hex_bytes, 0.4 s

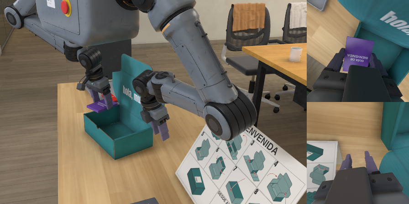R 37 582 1007, 25 95 16, -53 0 85, 40. L -200 579 1248, 16 97 17, 74 0 -67, 73. Base. Camera 706, 1 42 91, 100 -2 0

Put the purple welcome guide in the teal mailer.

80080080080080080093F7A3AD38047CE80A90F416800800800
